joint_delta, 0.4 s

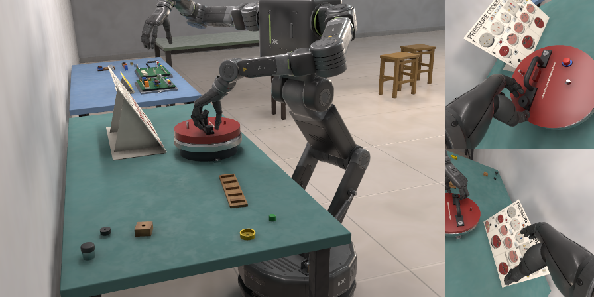R joints 72 83 -46 119 91 -78 16, 394 -347 358, 0 0 -100, 94 34 0, 96, tips 15 -12 123, 21 106 124, 4 106 125, -13 107 122, -28 104 102. L joints 77 37 -92 101 73 -46 7, 459 40 123, 0 0 -100, -49 87 1, 39, tips 16 -19 125, 24 -74 125, 6 -74 125, -9 -40 66, -21 -39 60. Torso joints 350. Base. Camera 1365 1342 609, -56 -76 -34, -79 61 -5

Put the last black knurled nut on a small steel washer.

R500499500501499500501500t500500500i500500500m500500500r500500500l500500500 L536559514489571488449499t500500500i500500500m500499500l500500500 B500500500
